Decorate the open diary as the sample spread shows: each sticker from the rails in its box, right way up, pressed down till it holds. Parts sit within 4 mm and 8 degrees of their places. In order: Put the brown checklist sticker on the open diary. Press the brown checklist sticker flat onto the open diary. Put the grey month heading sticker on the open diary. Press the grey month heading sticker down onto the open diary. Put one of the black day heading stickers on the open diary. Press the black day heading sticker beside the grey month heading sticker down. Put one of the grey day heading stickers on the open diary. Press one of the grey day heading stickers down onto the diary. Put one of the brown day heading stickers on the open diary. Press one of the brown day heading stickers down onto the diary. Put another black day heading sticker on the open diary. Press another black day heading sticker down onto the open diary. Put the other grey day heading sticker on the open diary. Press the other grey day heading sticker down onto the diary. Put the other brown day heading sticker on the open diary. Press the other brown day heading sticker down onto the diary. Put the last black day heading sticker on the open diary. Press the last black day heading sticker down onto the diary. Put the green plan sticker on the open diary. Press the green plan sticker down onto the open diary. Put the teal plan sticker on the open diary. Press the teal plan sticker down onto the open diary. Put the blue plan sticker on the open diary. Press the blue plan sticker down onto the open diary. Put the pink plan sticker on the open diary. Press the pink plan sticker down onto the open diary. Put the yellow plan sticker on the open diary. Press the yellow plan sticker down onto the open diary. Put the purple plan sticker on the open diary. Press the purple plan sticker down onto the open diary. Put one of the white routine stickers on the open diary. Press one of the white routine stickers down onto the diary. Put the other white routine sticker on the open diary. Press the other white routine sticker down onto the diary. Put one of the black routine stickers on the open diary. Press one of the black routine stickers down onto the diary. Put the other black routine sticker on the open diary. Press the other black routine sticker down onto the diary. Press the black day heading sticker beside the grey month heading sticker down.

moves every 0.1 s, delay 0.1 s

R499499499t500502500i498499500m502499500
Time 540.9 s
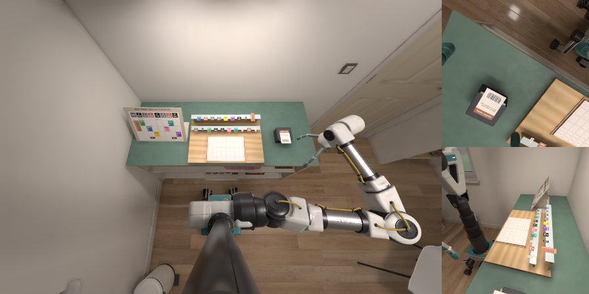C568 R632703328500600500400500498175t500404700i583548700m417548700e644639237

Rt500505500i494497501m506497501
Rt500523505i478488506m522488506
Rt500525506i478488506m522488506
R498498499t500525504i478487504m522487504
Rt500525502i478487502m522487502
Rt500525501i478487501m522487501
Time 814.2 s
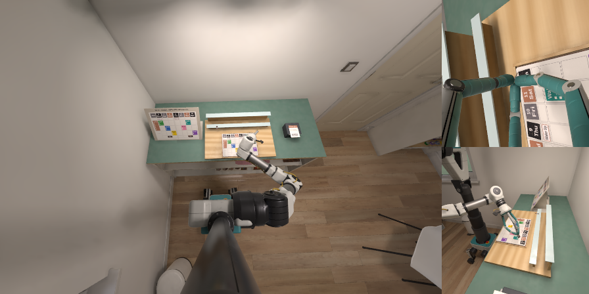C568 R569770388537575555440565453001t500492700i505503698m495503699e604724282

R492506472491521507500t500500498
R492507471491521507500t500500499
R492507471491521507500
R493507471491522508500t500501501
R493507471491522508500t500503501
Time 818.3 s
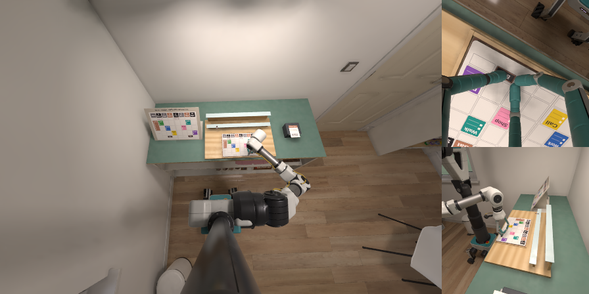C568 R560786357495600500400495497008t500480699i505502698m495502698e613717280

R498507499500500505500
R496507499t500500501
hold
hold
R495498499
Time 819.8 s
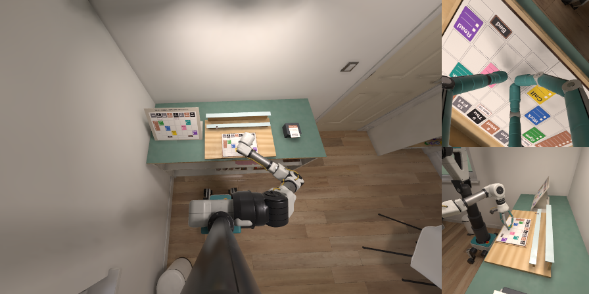C568 R546782366507598521405513473008t500481700i505502698m495502698e605720286

R470499514515485486500
R469499514515485486500
R470500514514485487500
R470500514514485487500
R471500514514485487500
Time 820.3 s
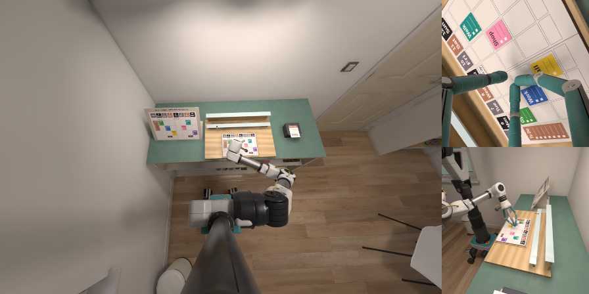C568 R536781374518589543417537459008t500481700i505502698m495502698e597724292

R471501514515485487500
R471500514515485487500
R471501515515485487500
R471501514515485487500
R472501515515484487500
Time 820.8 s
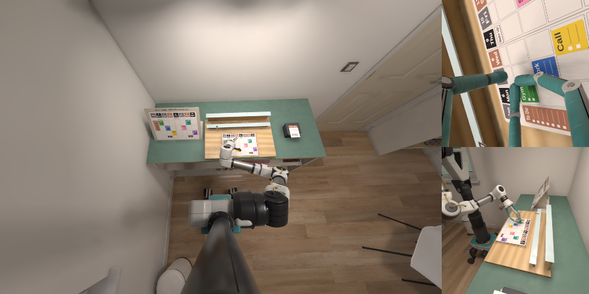C568 R524781381522574563435560453008t500481700i505502698m495502698e589726296

R472501514514484487500
R473501515514484487500
R472501515514485487500
R473501515515485487500
R473501515514485487500
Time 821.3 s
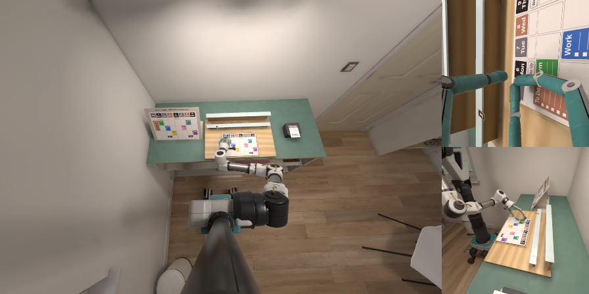C568 R513780389519556581459579455008t500481700i505502698m495502698e583726300

R473501515514484487500
R474501516514484487500
R474502516514484487500
R474501516514485487500
R475501515513486488500
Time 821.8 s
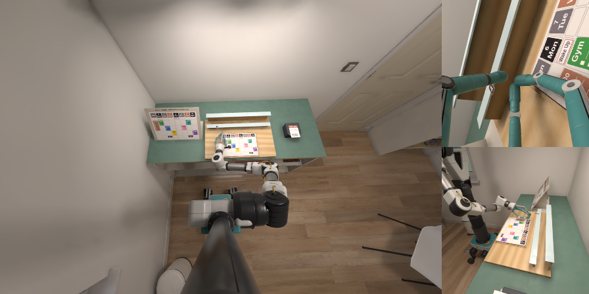C568 R502780397508535593484593466008t500481700i505502698m495502698e577726304

R478501513512487489500
R486500509508491493500
hold
hold
hold
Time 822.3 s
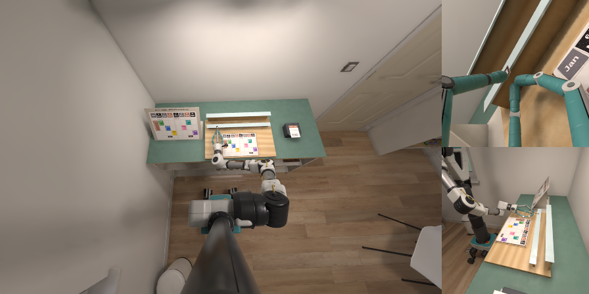C568 R494780402497521598501598479008t500481700i505502698m495502698e572725307

hold
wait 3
R500500500
hold
hold
hold
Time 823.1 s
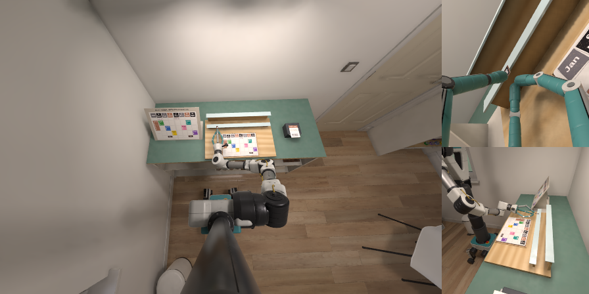C568 R494780402497521598501598479008t500481700i505502698m495502698e573724308

R498499504
R497499509
R497499512
R497498512
R498497509
R498496506
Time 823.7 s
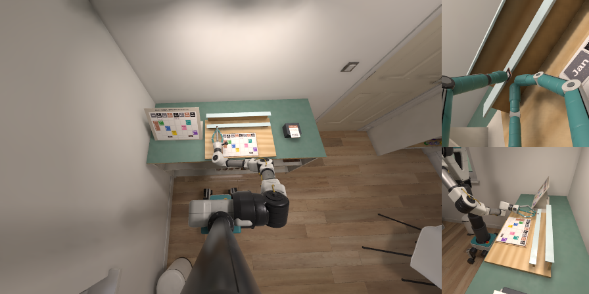C568 R494780406497521598501598479008t500481700i505502698m495502698e571724309

hold
hold
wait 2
Rt500502501
hold
Rt500503500
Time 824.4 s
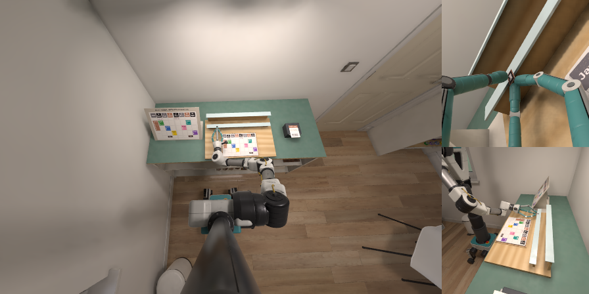C568 R493779407497521598501598479007t500482700i505502698m495502698e571724309

Rt500505500
Rt500505500
Rt500505500
Rt500504499
Rt500504499
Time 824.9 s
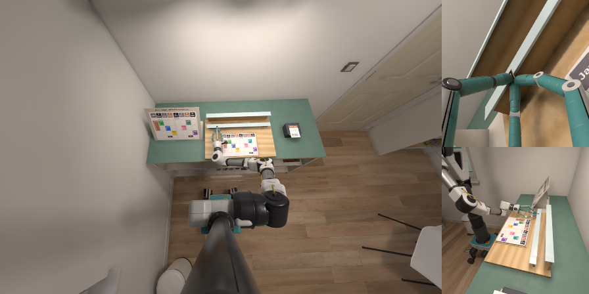C568 R493779407497521598501598479003t500488700i505502698m495502698e571724309

Rt500506498
Rt500507498
Rt500507498
hold
hold
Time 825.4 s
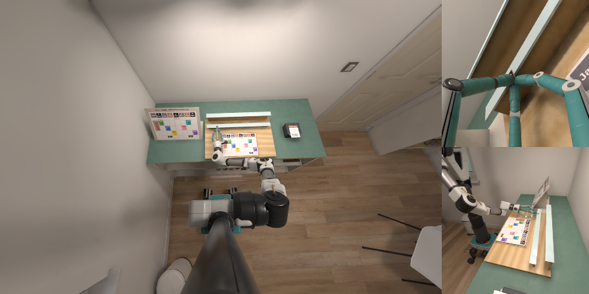C568 R493779408497521598501598479001t500491700i505503698m495503698e571723309

Rt500506498
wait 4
R499498498
R499495498
R499492499
R499490498t500505498e505495504
R499487493496500499500t500503499m503497499
R500486487492500499500t500501499
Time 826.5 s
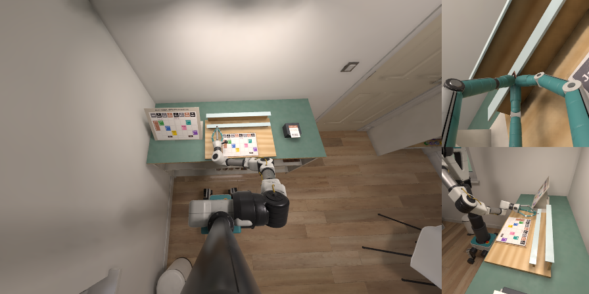C568 R493778407497521598501598479000t500493699i505504698m495504699e572723310

R500487481486500499500t500499500m505496498
R501489478482501500500t500498500m504497498
R502492476481504502500t500498501m503498499
R505495476482508503500t500499501m502499499
R508497477486514505500t500501501
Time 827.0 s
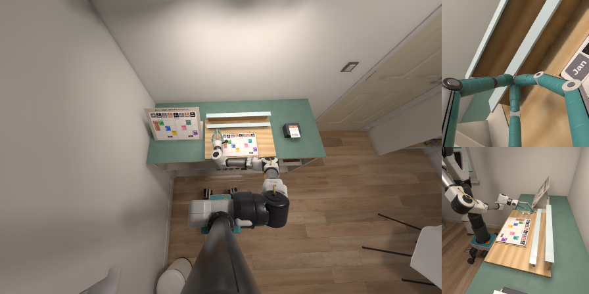C568 R494774400498539592500592461001t500490699i506503698m495502698e578721310

R510499479489518506500t500502500
R512500479491520507500
R512500480491521507500t500502498
R513500480491522508500
R513500480491522508500
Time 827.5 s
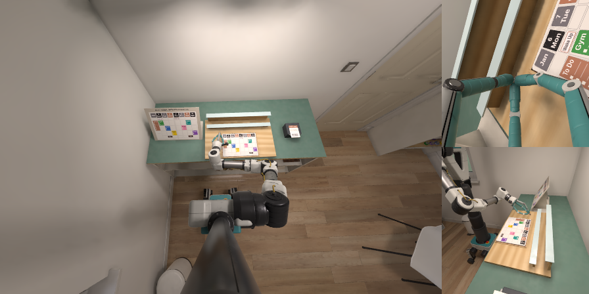C568 R500775391513554583482583448001t500491700i505503698m495502698e575724306

R513500480492522508500t500502499e487509492
R513499481492521507500t500502500
R514499481492521507500t500503501
R514500481491521507500
R514500482491522507500t500502500
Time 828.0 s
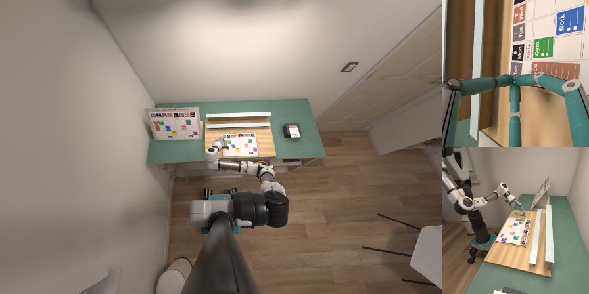C568 R506777383529566569457573448001t500491700i505503698m495502698e570729303

R514500482491522507500
R514499482492522508500t500500498
R515500482492521508500t500499499
R515500482492521508500t500499499
R515500482492521507500e488510487
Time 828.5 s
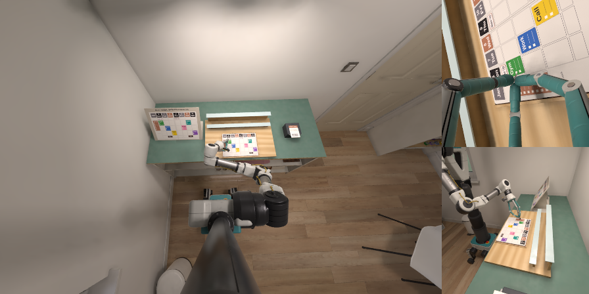C568 R513778374539578549434561456001t500491699i505503698m495502698e566732299

R513499483492521507500t500501500e470520469
R514499483492521508500t500502500e445528448
R516500482491522508500t500503501e430527441
R519502480491522507500e426518446
R520502480491522506500e430507459
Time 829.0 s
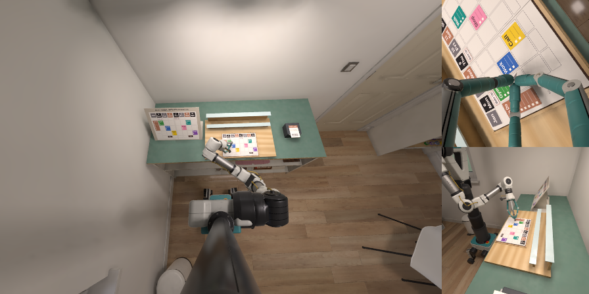C568 R519778366540587528417547471001t500491700i505503698m495502698e551740285

R519503481492521506500e435499470
R518502482492520505500t500502498e442494480
R515501484493518505500t500499499e451491488
R510500488495512503500t500498499e467492494
hold
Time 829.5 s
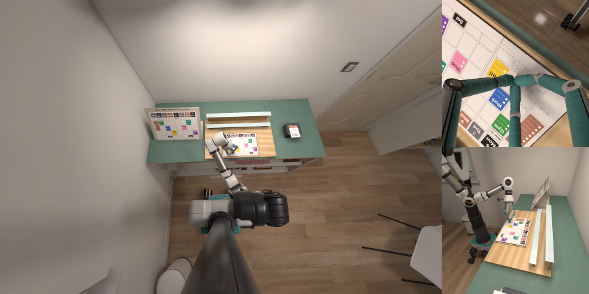C568 R527780358535593505407536492001t500491700i505503698m495503698e526741272

Rt500500499
R500499499t500501500
Rt500502500
hold
Rt500502500
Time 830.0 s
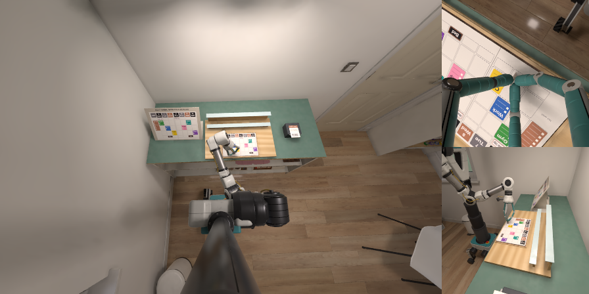C568 R529780356534594501406534497001t500490699i505503698m495502698e521740271

Rt500496500
Rt500497499
hold
Rt500496500
Rt500495501
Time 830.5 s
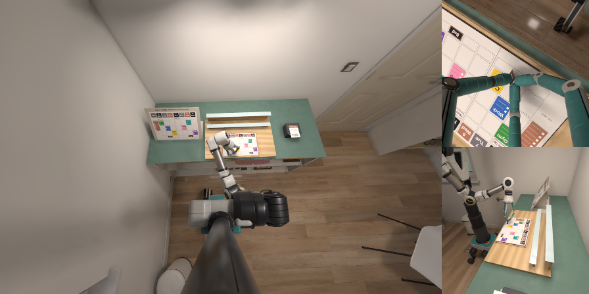C568 R529780356535594501406535497003t500488699i505502698m495502698e521740271

Rt500494501
hold
hold
Rt500499500
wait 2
R499503499500500503500
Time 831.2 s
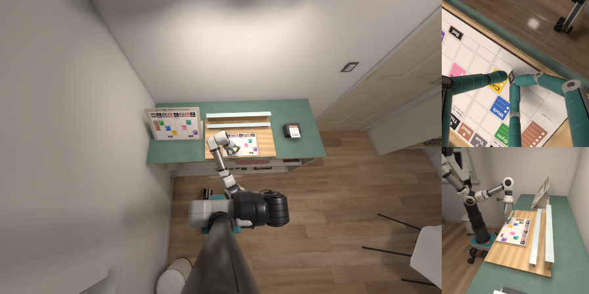C568 R529780356535594501406535497008t500480700i505502698m495502698e521740271

R499506498500500506500
R498507498500500510500
R497506498500500513500
R496504499500500514500
R497503500500500515500e505501500
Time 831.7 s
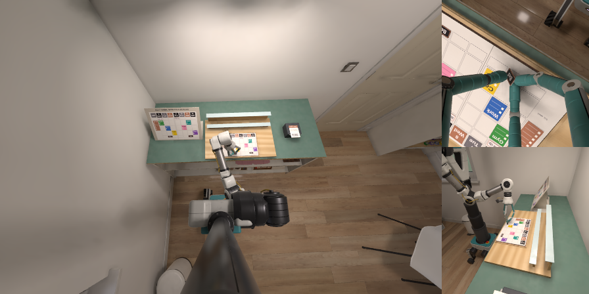C568 R528783356524597501403524497008t500480700i505502698m495502698e521740270

R498502499499500515500e511503502
R499503499499500515500
R499504499499500515500
R499504499500500514500
R500505499500500512500e507502499
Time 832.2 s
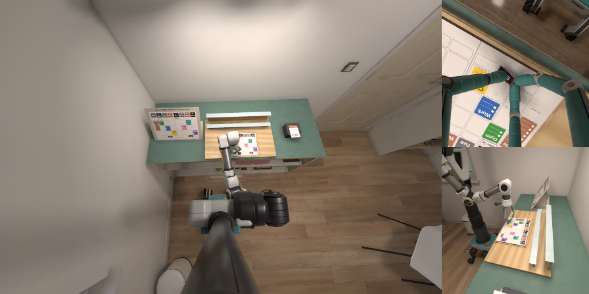C568 R525785356503600500400503497008t500480700i505503698m495502698e524741270

R500506499500500510500e511503499
R501506499500500508500e514504500
R500507499500500507500e513504499
Rt500499501e510503499
R497507499499500503500
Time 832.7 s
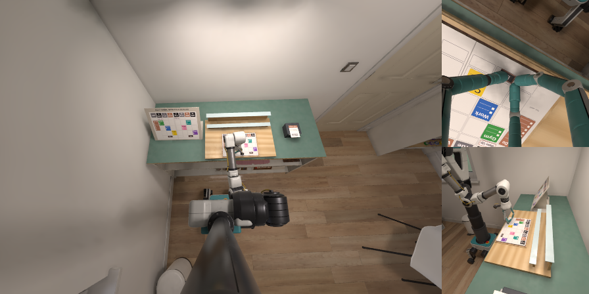C568 R525786356490600500401490497007t500482698i505502698m495502698e527742271

hold
R495507499
hold
hold
R496498499t500499501e495499500
R498490500500499501500e475493503
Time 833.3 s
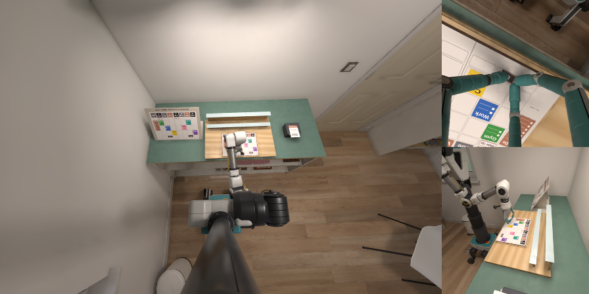C568 R525786357490599500401490497007t500482698i505502698m495502698e528742271

R507484500502494499500e467489504
R518479501504488497500e469489505
R527478501506482494500e483493505
R532479502507480493500e496497504
R534481502507479493500e505501503
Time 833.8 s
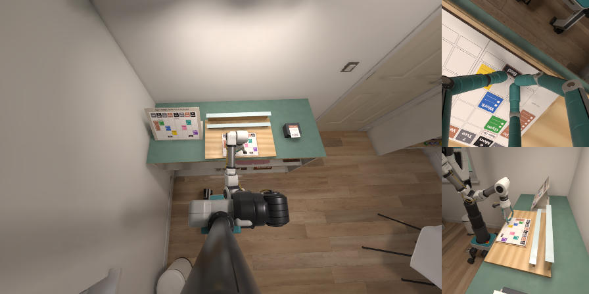C568 R530780357491600502401492486008t500481699i505502698m495502698e519739272

R534481502507479493500e511503502
R535481502507479492500e515505502
R534481503507479492500e518506501
R534481503507479493500e522506501
R534482503507479493500e526507500
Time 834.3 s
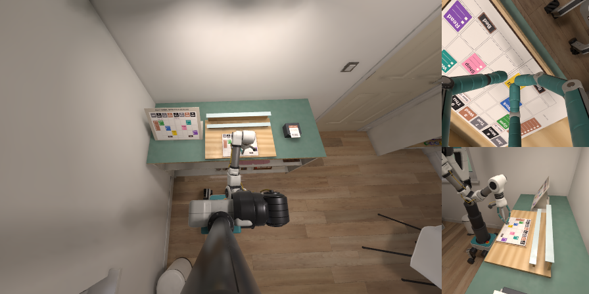C568 R544773359499599511410504457008t500481699i505502698m495502698e523740272

R534482503507479493500e530508499
R534482502507479493500e533508497
R534482502508479493500e536508497
R534481502508479493500e538507496
R534481503508479493500e539506496
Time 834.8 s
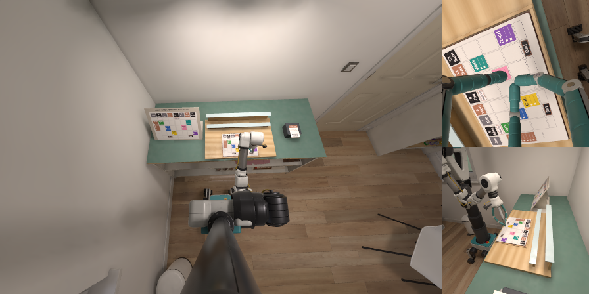C568 R559766361504598521427517434008t500481699i505502698m495502698e534743272

R534481503507479493500e539504496
R534482503507479493500e545503494
R535482502507479493500e559502489
R535481502508479493500e573499484
R535481502508479493500e582494480
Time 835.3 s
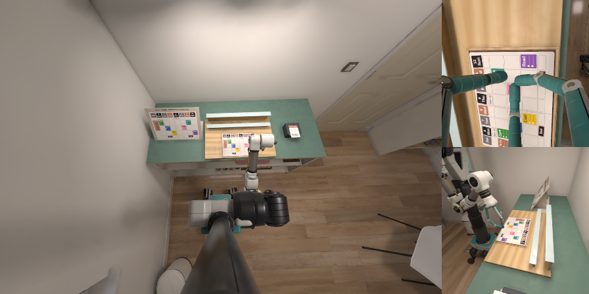C568 R573758363505594532452531418008t500481699i505502698m495502698e552745269

R535481502508479493500e585488477
R534482502507479493500e585481475
R534482502507479494500e584474472
R534482502507480494500e581467471
R530483502507481495500e571466471
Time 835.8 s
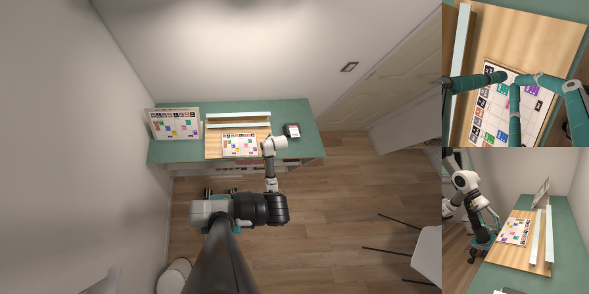C568 R587751365504590543481543412008t500481699i505502698m495502698e585740260

R525485502506484495500e558467475
R515490501e537477483
hold
R500497499501498500500
R499498499
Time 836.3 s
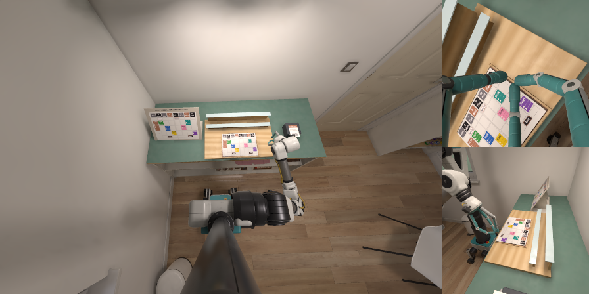C568 R596746367500587550501550413008t500481699i505502698m495502698e605729252

hold
hold
Ri512508501m488508501
Rt500494500i516510501m485510501
Rt500488500i520512501m480512501
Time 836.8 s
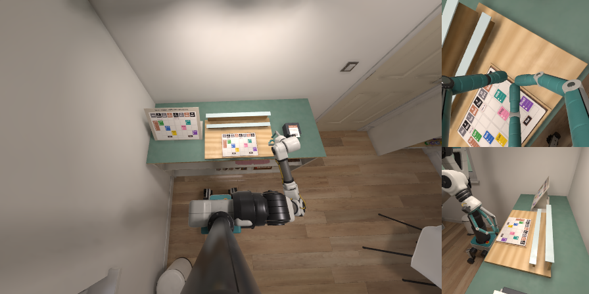C568 R596746367499587550502550413011t500481699i507504698m493503698e606728252

Rt500484500i517510500m483510500
Rt500484500i516509500m484509500
Rt500484500i515509500m485509500
Rt500483500i515509500m485509500
Rt500483500i515509500m485509500
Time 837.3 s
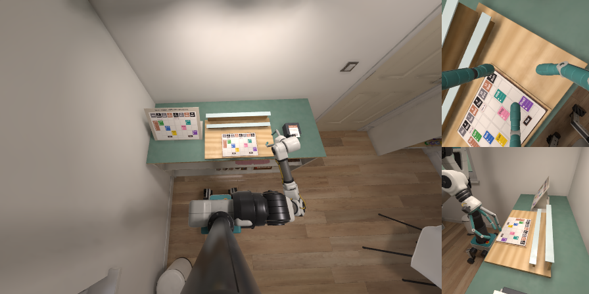C568 R596746367499587550502550413070t500458699i536521699m464521699e606728252

Rt500483500i515508500m485509500
Rt500484500i515508500m485509500
Rt500484500i515508500m485509500
Rt500484500i515509500m485508500
Rt500485500i515509500m485508500
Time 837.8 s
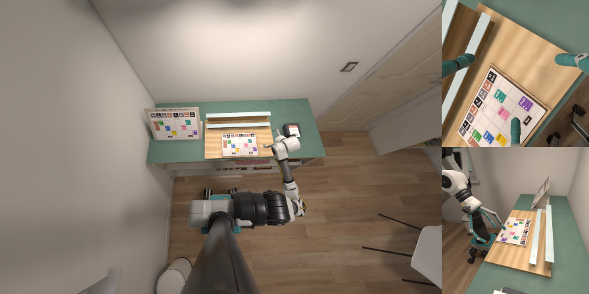C568 R596746367499587550502550413127t500430700i561535700m440535700e606728252

Rt500488501i515509500m485508500
Rt500490501i512507500m488507500
Rt500490500i507504500m492505500
Rt500492499m497502500
hold
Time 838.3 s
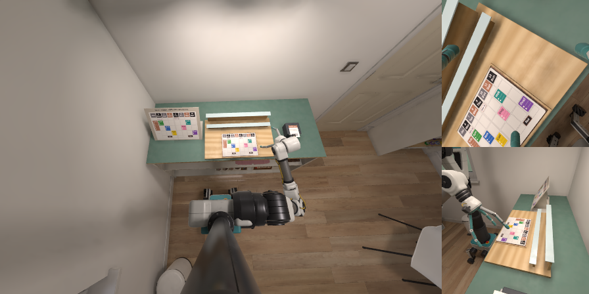C568 R596746367499587550502550413175t500408700i583548700m417548700e606728252

R491500501498500500500e506495505
R480502502495500500500e514488514
R464504505489500500500e525478531
R450507507485500499500e529470549
R439510509481500499500e524466565
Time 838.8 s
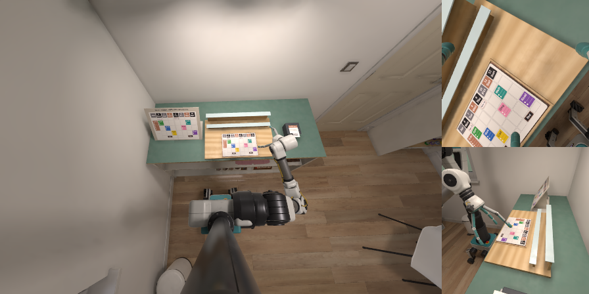C568 R591747367499589546502546411175t500404700i583548700m417548700e609726256

R433512509479500499500e511468575
R430512510477500500500e497472579
R428512510477499500500e484475580
R427513510477499500500e475476578
R427512510477499500500e468475575
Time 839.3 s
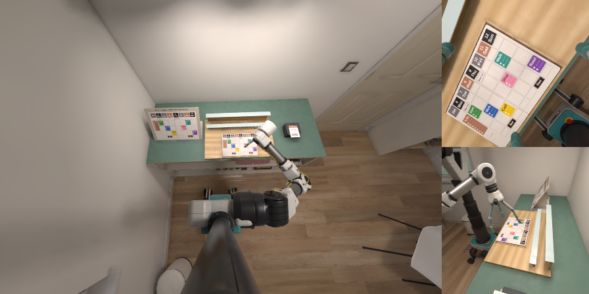C568 R565753370501598518502518402175t500404699i583548700m417548700e612714286

R427512510478499500500e463473571
R428512510478500500500e457470568
R428515510478500500500e452468564
R430517510478500500500e447466559
R441524508483500500500e452470547
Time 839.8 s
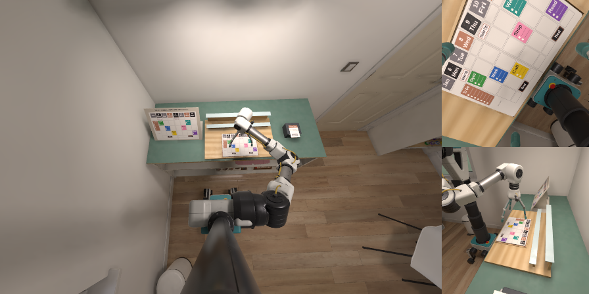C568 R536759372501599486503486401175t500404699i583548700m417548700e596703316

R456532506489500500500e461481531
R474536502495500500500e476494514
R487533500498500501500
R495523499
R499512499
